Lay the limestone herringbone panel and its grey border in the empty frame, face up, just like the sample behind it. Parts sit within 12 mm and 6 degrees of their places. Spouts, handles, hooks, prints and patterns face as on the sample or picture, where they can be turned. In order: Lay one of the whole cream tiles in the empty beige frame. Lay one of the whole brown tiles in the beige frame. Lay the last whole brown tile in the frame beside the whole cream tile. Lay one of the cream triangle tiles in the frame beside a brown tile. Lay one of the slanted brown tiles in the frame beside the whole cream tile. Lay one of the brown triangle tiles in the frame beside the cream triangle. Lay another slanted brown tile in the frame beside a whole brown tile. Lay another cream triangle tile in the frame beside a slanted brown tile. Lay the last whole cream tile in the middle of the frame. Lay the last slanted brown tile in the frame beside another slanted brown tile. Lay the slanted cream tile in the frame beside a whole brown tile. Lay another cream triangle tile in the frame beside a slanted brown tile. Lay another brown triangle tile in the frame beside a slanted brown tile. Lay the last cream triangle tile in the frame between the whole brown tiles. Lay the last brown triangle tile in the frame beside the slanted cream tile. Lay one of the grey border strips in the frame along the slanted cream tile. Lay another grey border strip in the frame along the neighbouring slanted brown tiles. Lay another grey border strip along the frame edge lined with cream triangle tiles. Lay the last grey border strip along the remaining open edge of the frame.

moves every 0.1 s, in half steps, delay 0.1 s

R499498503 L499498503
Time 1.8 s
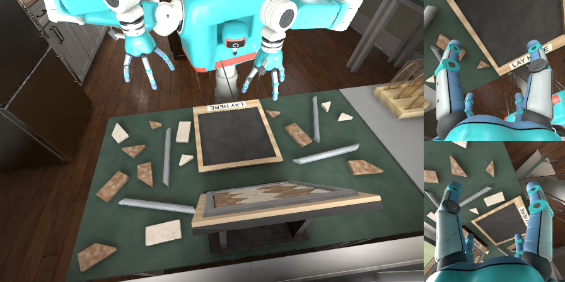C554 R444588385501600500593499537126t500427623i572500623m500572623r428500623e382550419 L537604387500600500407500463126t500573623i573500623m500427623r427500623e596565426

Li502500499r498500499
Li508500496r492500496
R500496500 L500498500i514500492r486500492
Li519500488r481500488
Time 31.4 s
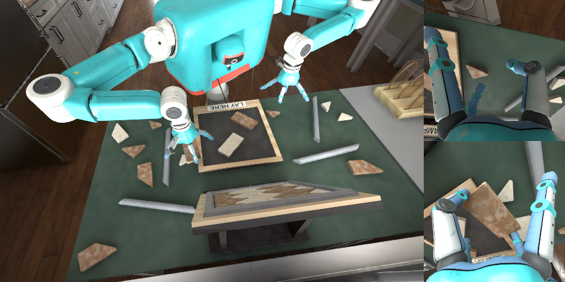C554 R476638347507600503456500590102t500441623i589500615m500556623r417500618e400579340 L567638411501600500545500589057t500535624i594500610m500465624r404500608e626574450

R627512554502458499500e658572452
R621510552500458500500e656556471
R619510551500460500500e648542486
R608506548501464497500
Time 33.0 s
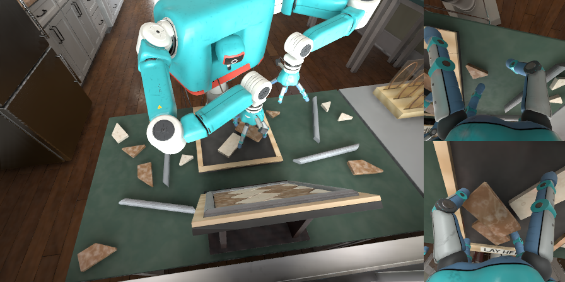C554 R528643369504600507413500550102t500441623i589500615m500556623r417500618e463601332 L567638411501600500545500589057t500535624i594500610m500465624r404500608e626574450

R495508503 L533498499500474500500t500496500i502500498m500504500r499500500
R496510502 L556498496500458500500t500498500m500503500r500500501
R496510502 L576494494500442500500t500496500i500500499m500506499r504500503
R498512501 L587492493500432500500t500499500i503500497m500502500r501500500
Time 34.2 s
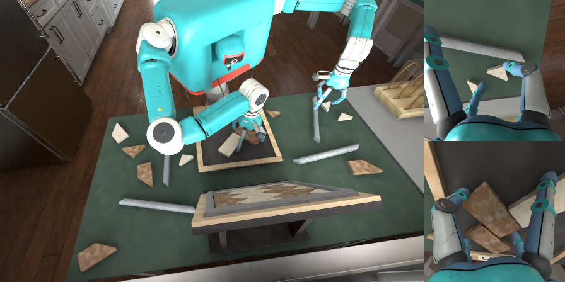C554 R527649370504600506414500550103t500440623i589500615m500557623r417500618e461605333 L613640407500600501433499574045t500529624i596500609m500471623r404500609e635574475

R498488501t500497500m500504500 L541504497499468498500
R498482501t500498500i502500499m500504500r497500498 L520500499499484498500
R498476501t500501500i505500496r492500495
R496474500500502500500t500508500i508500494m500495500r487500491
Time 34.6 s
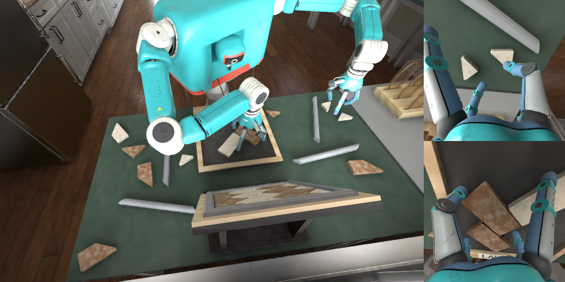C554 R527648370504600507414500550110t500437623i589500615m500560623r417500618e461604332 L625642406500600500413500549045t500529624i596500608m500471623r404500609e635575476

R488478495500508500500t500514500m500488500
R481482490500514500500m500488500 L498498501500500500500
R469486484500522500500m500488500
R459490476498530501500t500503500m500488500
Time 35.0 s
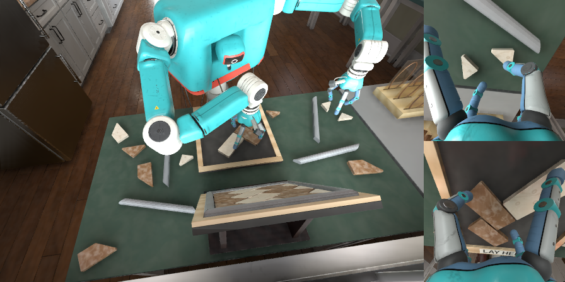C554 R525643368505600506417500555091t500448623i594500610m500553623r405500609e459602331 L625642406501600500412501548045t500529624i596500608m500471623r404500609e635575476

R443492469498540501500t500503500m500488500 L499496503
R431492459498550501500t500505500m500495500
R419492452500560500500t500508500m500495500
R410490448500566500500t500508500
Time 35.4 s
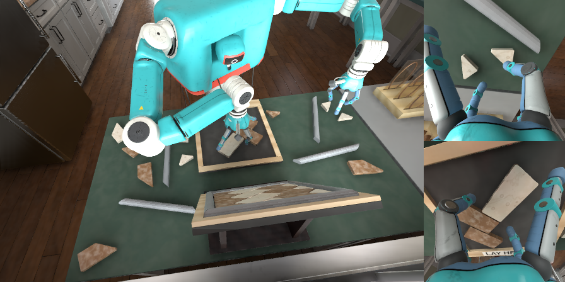C554 R513642361506600504436500577075t500452623i595500610m500541623r404500609e445600330 L626642406501600500412500548045t500529624i596500608m500471623r404500609e635575476

R405488443498570501500t500500499m500494500
R402488441499574503500t500502499i499500501m500491498r502500502
R403488438501574502500t500502500i502500498m500498500r500500499
R403486438501574502500t500507500i500500499m500495499r501500501
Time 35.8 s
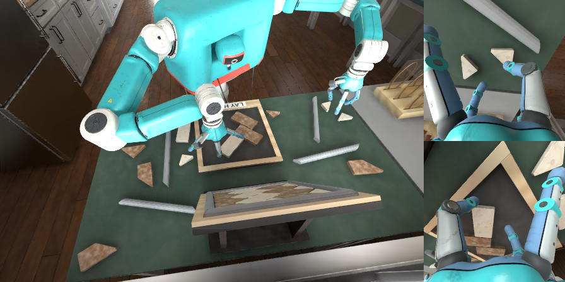C554 R493640348506600501485500599065t500457623i594500610m500536623r404500609e419593333 L625642406501600500412500548045t500529624i596500608m500471623r404500609e635575476

R403488435499574503500t500503501i502500498m500505501r499500499
R405490434499574503500i503500497r497500497
R407490433500574500500t500499500i502500498r498500498 L500498500
R409492432500574500500i502500498m500502500r498500498
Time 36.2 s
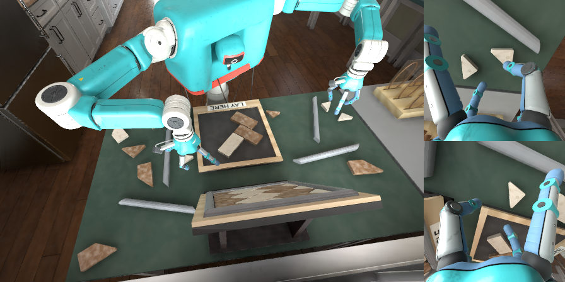C554 R472638333505600498540500592061t500462623i593500611m500536623r406500610e398578342 L625642406501600500412500548045t500529624i596500608m500471623r404500609e635575476

R410496430501574502500i502500498r497500498
R411500429501574502500i502500498
R412502426501574502500r498500498
R414504425501572502500i502500498
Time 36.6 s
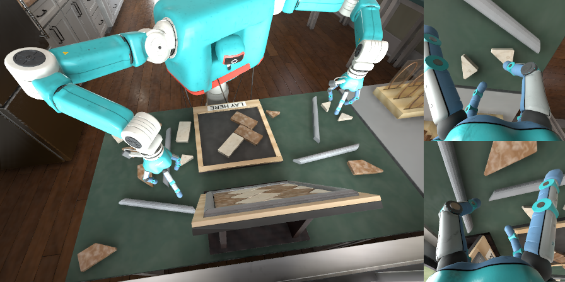C554 R455637320503600497579499561063t500461623i592500612m500538623r405500610e390561351 L626642406501600500412500548045t500529624i596500608m500471623r404500609e635575476

R415506422500572500500i502500498
R416508420502574499500i502500498
R419508418502574499500
R423508416500574500500
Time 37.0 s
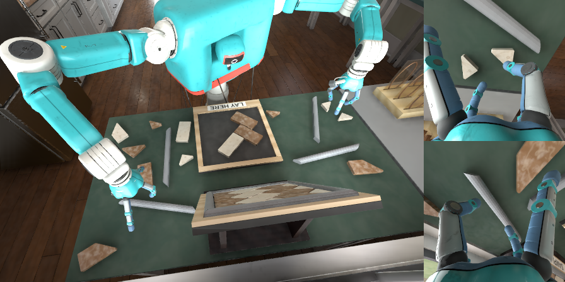C554 R434639300501600498600499502063t500461623i591500613m500538623r404500608e389559353 L626642406501600500412500548045t500529624i596500608m500471623r404500609e635575476

R426506414500572500500
R430506417500568500500i504500497
R438504424500562500500
R446502431502556499500
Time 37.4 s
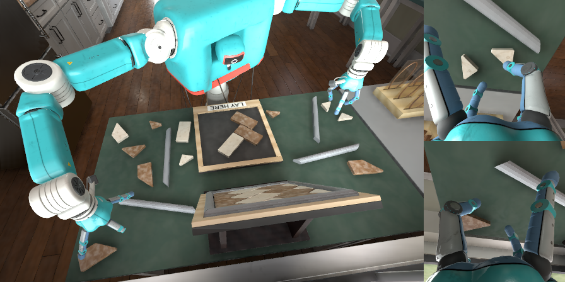C554 R418641281501600498587498450063t500461623i590500614m500538623r404500608e392571348 L626642406501600500412500548045t500529624i596500608m500471623r404500609e635575476

R458500441500546500500i503500497
R467500454500534500500i503500497
R476498467500524500500i503500497
R485498479498516501500i502500498
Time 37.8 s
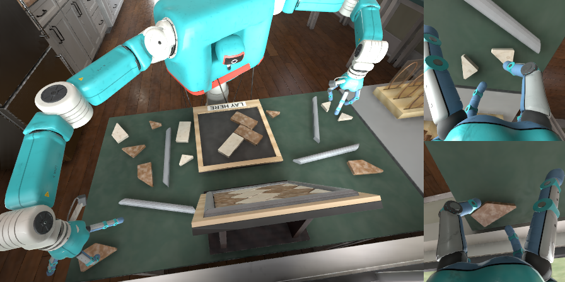C554 R409642269501600499566499425063t500461623i593500611m500538623r404500608e401580340 L626642406501600500412500548045t500529624i596500608m500471623r404500609e635575476

R490496489498510501500
hold
R497498499i502500498
Ri502500498
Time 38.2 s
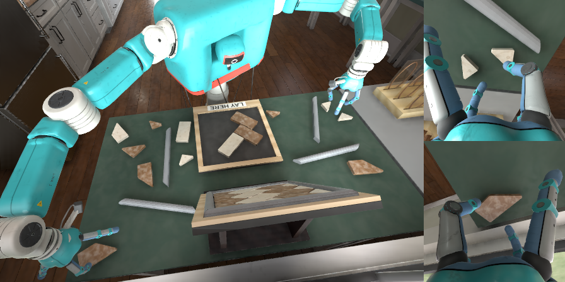C554 R406642265501600499557498418063t500461623i592500612m500538623r404500608e405582337 L626642406501600500412500548045t500529624i596500608m500471623r404500609e635575476

Ri502500498
hold
hold
L499508503
L499520503
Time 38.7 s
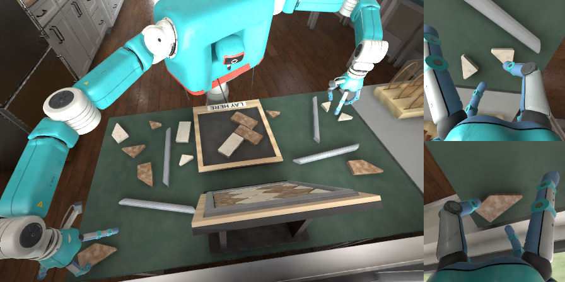C554 R406642264501600499557498418063t500461623i590500614m500538623r404500608e406582337 L626642406501600500412500548045t500529624i596500608m500471623r404500609e635575476

L500528504
L499528503498500501500
L498520501
L498510501
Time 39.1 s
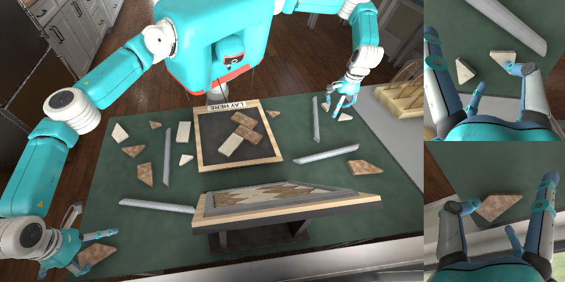C554 R406642264501600499557498418063t500461623i590500614m500538623r404500608e406582337 L626647406501600500412500548045t500529624i596500608m500471623r404500609e635578476

L498504501
L501504502
L502504499
L503504496
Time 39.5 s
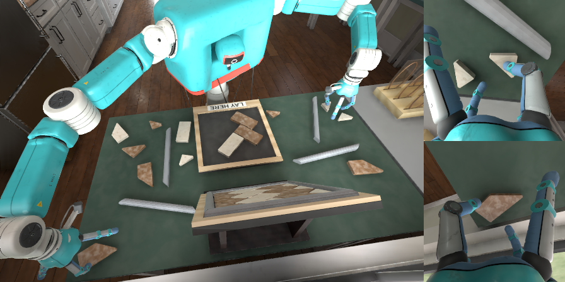C554 R406642264501600499557498418063t500461623i590500614m500538623r404500608e406582337 L626649406500600500412500548045t500529623i596500608m500471623r404500609e635579476

L506504495t500501500
L510502493
L508502494
L504500495
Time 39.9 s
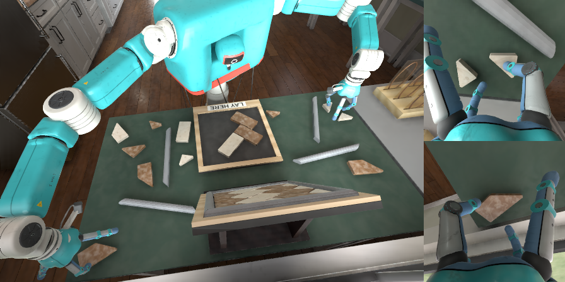C554 R406642264501600499557498418063t500461623i590500614m500538623r404500608e406582337 L627650405500600500412500548045t500529623i596500608m500471623r404500609e635579475

L503492496e500490496
L498482501t500501501
L485470510
R499496503 L471466517
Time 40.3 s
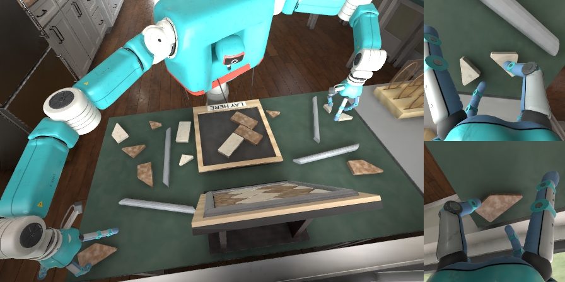C554 R406642264501600499557499418063t500461623i590500614m500538623r404500608e405582337 L627648404500600500412500548045t500530623i596500608m500471623r404500609e635577474

L465470520
L467476519
L481484512
hold
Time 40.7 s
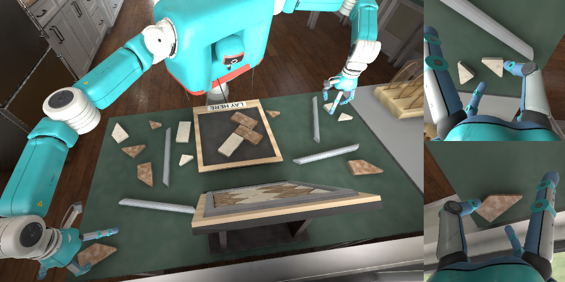C554 R406642264501600499557498418063t500461623i590500614m500538623r404500608e405582337 L621643407500600500412501548046t500530624i596500608m500471623r404500609e635574477

L498498501
L498498501
hold
hold
L498508501
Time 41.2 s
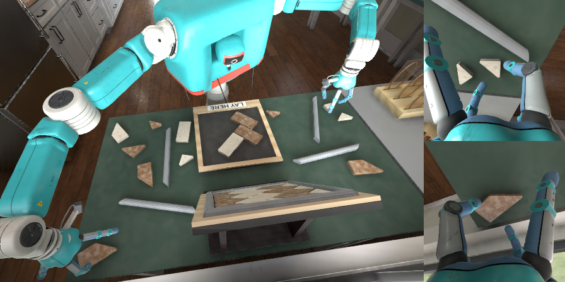C554 R406642264501600499557498418063t500461623i590500614m500538623r404500608e405582337 L620642408500600500412500548046t500530624i596500608m500471623r404500609e636574477

L498520501
L499530503
L499534503502502499500
L499530503
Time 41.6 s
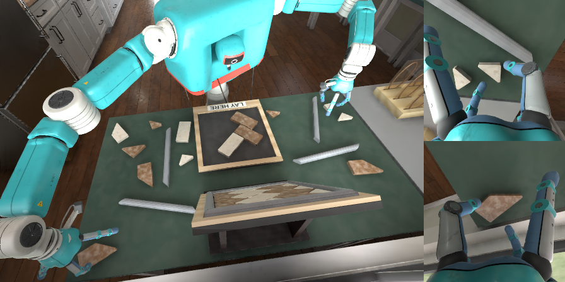C554 R406642264501600499557498418063t500461623i590500614m500538623r404500608e405582337 L620646408500600500412500548046t500530624i596500608m500471623r404500609e635576477

L500522500t500495500m500505500
L500510500t500487500m500512500
Lt500487500m500513500
Lt500496498i500500501m500505498
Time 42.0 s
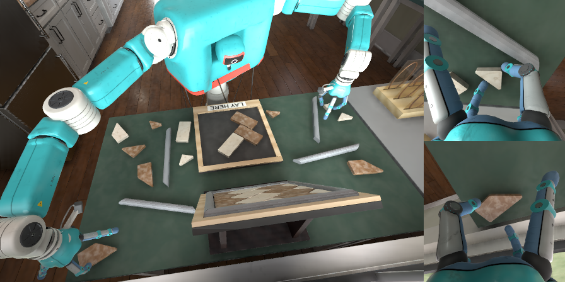C554 R406642264501600499557498418063t500461623i590500614m500538623r404500608e405582337 L620652408501600501413500549033t500523624i596500608m500476624r404500609e635579476

L499498503t500495497i497500502m500508496r502500502
Li495500504r505500504
L498496501t500492498i495500504m500510497r506500505
L498486501i496500503
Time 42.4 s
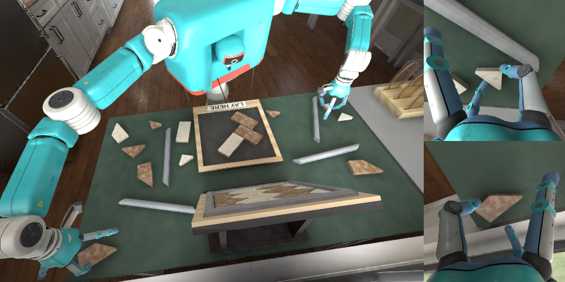C554 R406642264501600499557498418063t500461623i590500614m500538623r404500608e405582337 L620652408501600501413500549030t500522623i593500611m500478623r407500611e635579476

L500476500t500493498i496500503r505500504
L500470500i495500503
L498466501
L491468500500498500500i497500502r501500500
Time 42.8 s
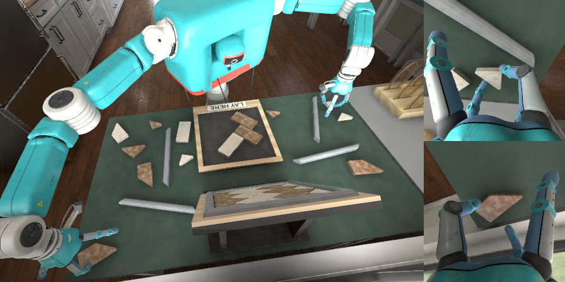C554 R406642264501600499557498418063t500461623i590500614m500538623r404500608e405582337 L620647408501600500413500549030t500521624i588500614m500478624r412500615e635577476

L479472499501494502500
L450474494502488504500
L417476487503482505500i498500502r503500502
L390476483502476508500r505500503
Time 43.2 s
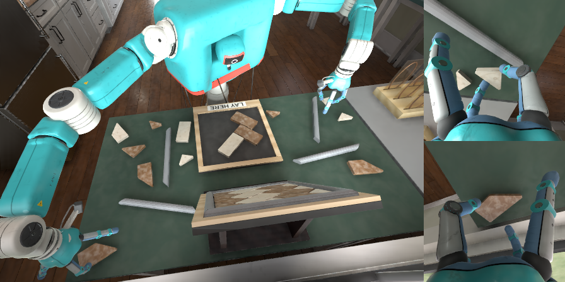C554 R406642265501600499557498418063t500461623i590500614m500538623r404500608e405582337 L612641407499600501410498543030t500521624i586500616m500478624r413500615e635575475

L371478481503472510500i497500502
L364482480504472512500e478504428
L361486480504470512500
L362496481502468512500
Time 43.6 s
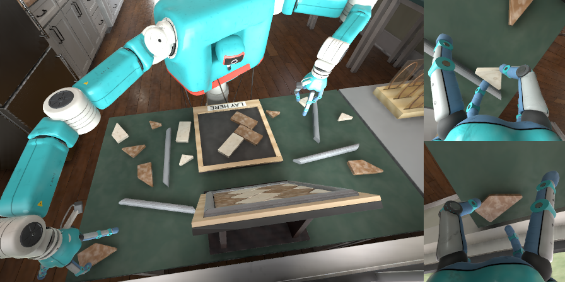C554 R406642264501600499557498418063t500461623i590500614m500538623r404500608e405582337 L588638403492600502404492526030t500521624i584500618m500478624r417500618e632576462

L362504481502470512500
L364512480501470511500
L366516481499470512500
L382512485499474512500
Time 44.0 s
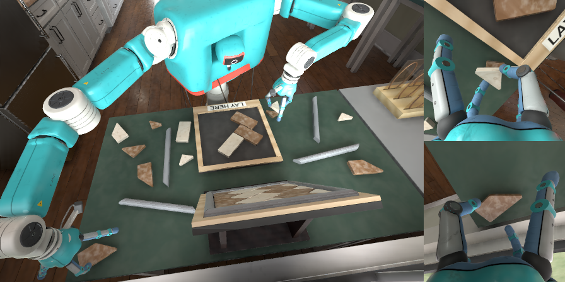C554 R406642264501600499557498418063t500461623i590500614m500538623r404500608e405582337 L557639398484599501401484504030t500521624i583500618m500478624r418500618e622581443

L403506487500478509500
L439502491498486505500
L469498496497492504500
hold
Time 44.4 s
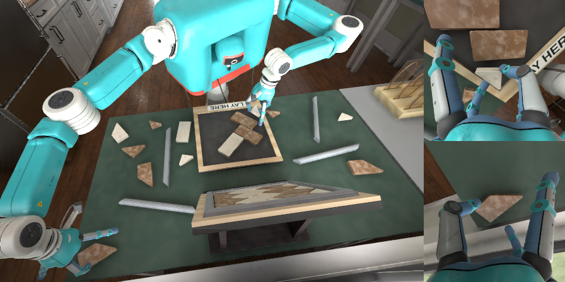C554 R406642264501600499557498418063t500461623i590500614m500538623r404500608e405582337 L536642394477597497403477488030t500521624i583500618m500478624r418500618e611587432

hold
hold
L498498501
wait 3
R500510500501500502500 L500502500
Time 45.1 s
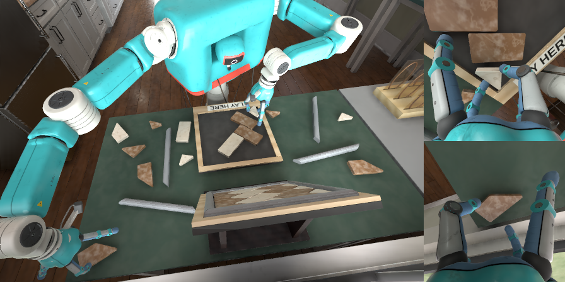C554 R406642264501600499557498418063t500461623i590500614m500538623r404500608e405582337 L535642394477597496404476487030t500521624i583500618m500478624r418500618e610587431

R500522500 L499506498
R500532500 L499508498
R500534500500502500500 L500510500
R501530502 L500512500
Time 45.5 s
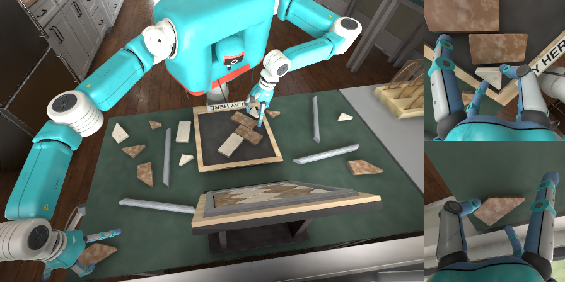C554 R406646264500600499557499418063t500461623i590500614m500538623r404500608e407584337 L535643394477597496404476487030t500521624i583500618m500478624r418500618e610588431

R500522500t500504500i506500495m500496500 L500512500
R498512501t500512500m500488500 L498510501
L498508501
Rt500504500m500497500 L498506501
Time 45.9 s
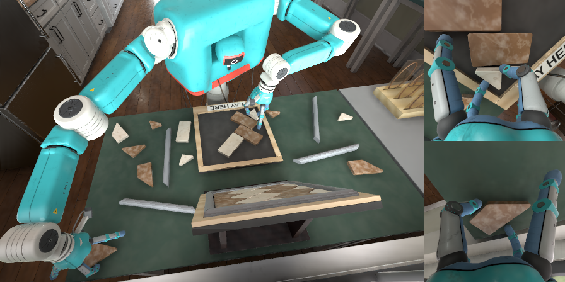C554 R407652264500600499557499418056t500465623i593500612m500535623r404500608e409587336 L535646394477597496404476487030t500521624i583500618m500478624r418500618e610590432

Rt500502499i500500499m500494498r503500502 L498506501t500495498m500508497
Ri497500502m500493497r505500504 Lt500498499m500503499
Rt500506498i495500504m500491497r505500504 Lt500501500m500499500
Rm500492498r505500504 Lt500502500m500498500
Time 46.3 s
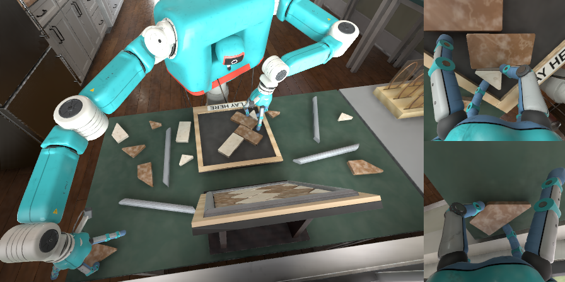C554 R406652264500600499557499418049t500469623i593500611m500531623r406500610e408587336 L535648394477597496404476487030t500521624i583500618m500478624r418500618e610591432

Ri499500501r505500504 Lt500503500m500496500
Rr505500504 Lt500503500m500496500
Ri501500499r505500504 Lt500503500i502500499m500498500r498500499
Rr506500504 Li507500495r492500495
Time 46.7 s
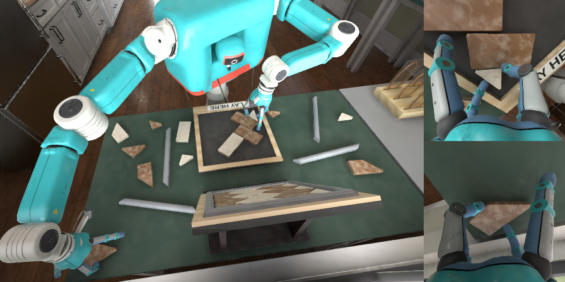C554 R406652264500600499557499418048t500469623i588500615m500531623r411500614e409587336 L535648394477597496404476487037t500524624i583500618m500474624r418500618e610591432

Rr503500502 Lt500500499i509500494m500501499r490500494
Ri498500501 Li509500494r490500493
R499494503i497500502r501500501 Li508500494r493500494
R499484503 L500492500
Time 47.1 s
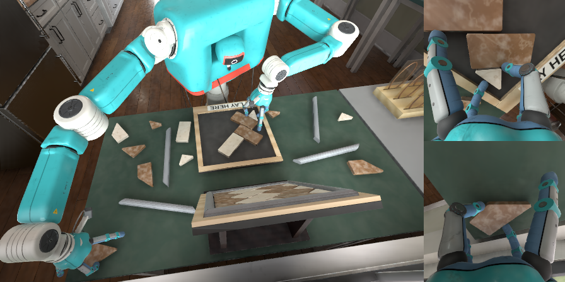C554 R406652264500600499557499418048t500469623i588500615m500531623r416500618e409587336 L535648394477597496404476487038t500525623i591500613m500474623r409500613e610591432

R498474501i496500502r501500500 L501484502r497500497
R500468500r499500499 L504480503501494497500
R501466502 L511480503503486496500t500505500i501500499m500495500
R502468504500498500500i499500501r501500500 L523478506503466494500
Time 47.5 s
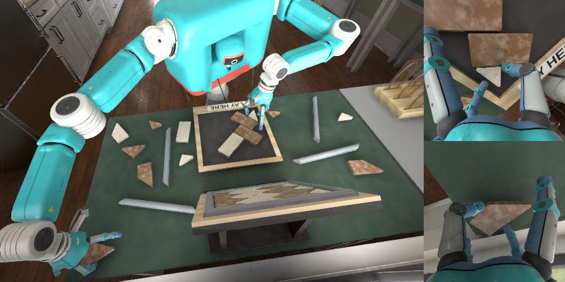C554 R406649264500600499557499418048t500469623i584500618m500531623r417500618e407585337 L535646394478597496404477485037t500525623i596500609m500475623r405500609e610589431

R506470508500496500500 L539480509506448490500m500496500
R517474520500488500500 L546484510510438488500
R530480536499480498500 L548488511511432487500
R548484558499468498500 L550494510512430489500
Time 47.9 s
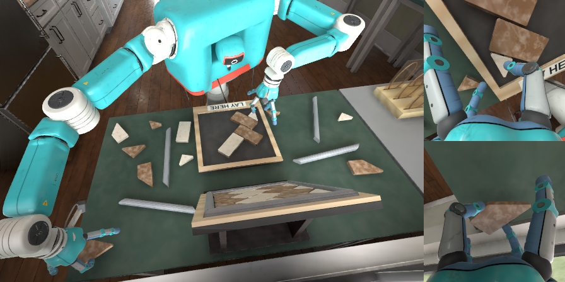C554 R408643266500600499560500420048t500469623i583500618m500531623r418500618e403581339 L543642395485599494414485452047t500530623i596500608m500470623r404500609e613586434

R565486577496458497500 L550498510512432492500
R581484591497450495500 L548502511513434495500
R591482602499444494500 L543502509513442495500
R594482607500440496500 L531502507510458497500
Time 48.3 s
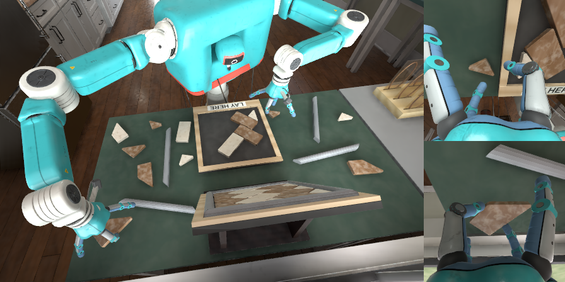C554 R422640282502600498581497441048t500469623i583500619m500531623r418500618e392571348 L554642397493600499448495415047t500530623i596500608m500470623r404500609e618585438

R592482608499440494500 L515500503506476499500
R594484607499440494500 L505498502
R593490605499440494500 L501498502500498500500
R592496603501440493500
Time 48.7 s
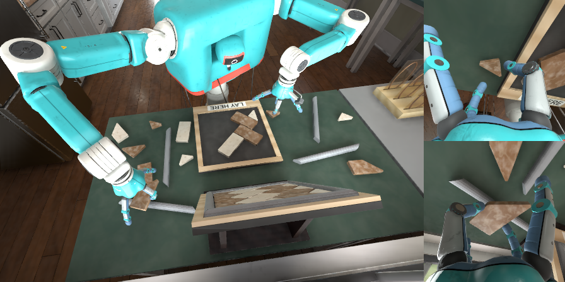C554 R442637305506600499598494482048t500469623i583500619m500531623r418500618e390558353 L559642398494600503468501405047t500530623i596500608m500470623r404500609e619585440

R593500605503440494500
R593506605503440494500
R594510602501442493500
R594512602502442495500
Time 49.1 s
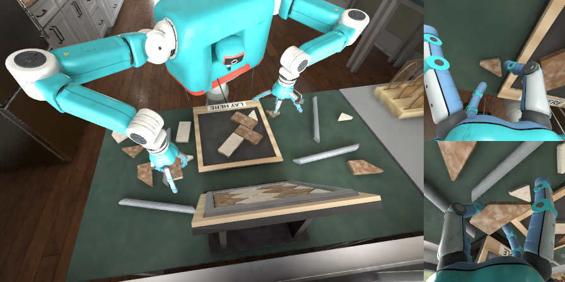C554 R460638326510599503597490522048t500469623i583500619m500531623r418500618e391566350 L559642398494600502468500405047t500530623i596500608m500470623r404500609e619585441

R591512602503442494500e565604451
R583510595503446494500e578588455
R573506584503454496500
R556502565503464496500
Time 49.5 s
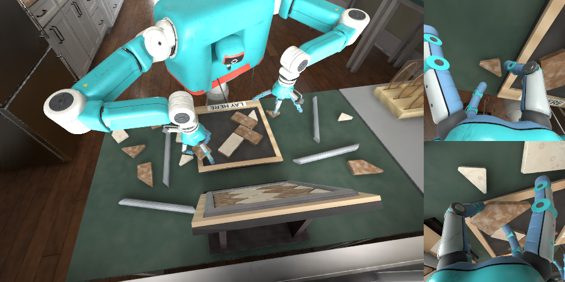C554 R482641351512599510575485565048t500469623i583500619m500531623r418500618e403587339 L559642398494600502468500405047t500530623i596500608m500470623r404500609e619585441

R539498545504476498500
R520498526502486499500 L498496501
R511496512
R503496505500498500500
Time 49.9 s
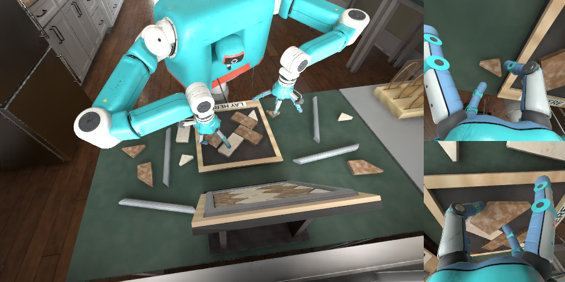C554 R491642362511598514560483578048t500469623i583500619m500531623r418500618e416597335 L559642398494600502468500405047t500530623i596500608m500470623r404500609e619585441

hold
hold
hold
hold
R498502501 L499508503
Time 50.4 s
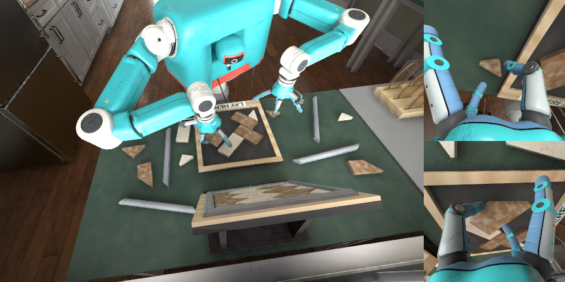C554 R492642362510598514559483579048t500469623i583500619m500531623r418500618e417597335 L559642398494600502468500405047t500530623i596500608m500470623r404500609e619585441

R498506501 L499520503
R498508501 L498530501
R498510501 L498532501
R498512501 L499528503
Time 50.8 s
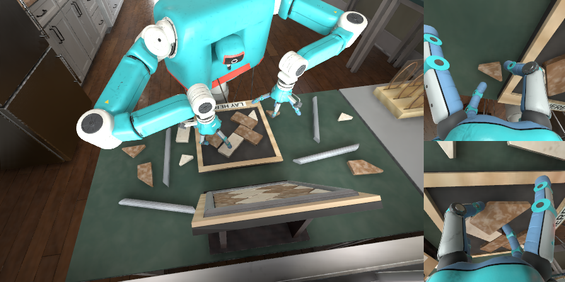C554 R492644362510598514559483579048t500469623i583500619m500531623r418500618e417598335 L559648398494600502468500405047t500530623i596500608m500470623r404500609e619587441

R498512501 L499520503t500496500m500504500
R501510502 L500510500t500488500m500512500
R501508502
R500504500 Lt500493500m500507500
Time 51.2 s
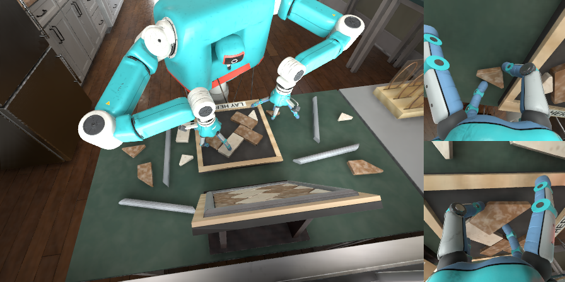C554 R492647362510598514559483579048t500469623i583500619m500531623r418500618e416600336 L559652398494600502468500405035t500524623i596500608m500476623r404500609e618590441

R500504500t500504499m500494499 Lt500497498i498500502m500506497r502500502
Rt500501500m500498500 Li495500504m500507496r504500503
Rt500499500m500501500 Lt500493497m500510496r505500504
Rt500498500m500502500 Li495500504r505500504
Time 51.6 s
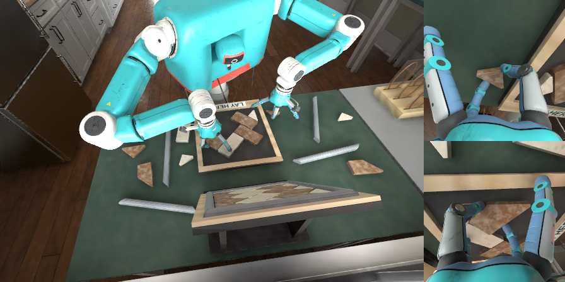C554 R492648362510598514559483579049t500469623i583500619m500531624r418500618e416601336 L559652398494600502468500405031t500522623i594500611m500478623r406500610e618590441

Rt500498500 Li495500504m500508498r505500504
Rt500498500i503500498m500502500r497500498 Li495500504r505500504
Ri508500494r492500495 L498498501t500494498i494500504m500509497r505500504
Ri510500493r489500493 Li495500503r506500504
